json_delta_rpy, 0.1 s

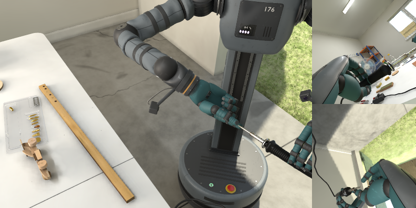R 479 -37 210, 59 81 3, -50 40 -77, 10, tips 15 29 124, 15 65 126, 7 44 74, -10 40 66, -21 39 60. L 575 95 219, 69 -44 -57, -45 37 -82, 15, tips 15 -30 124, 21 -61 125, 4 -61 125, -13 -60 121, -28 -57 109. Camera 1064 -104 771, -73 -17 -67, -22 98 0

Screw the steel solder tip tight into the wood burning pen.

{"right": {"position": {"x": 2.3, "y": 3.7, "z": -0.1}}, "left": {"grip": 0.01}}
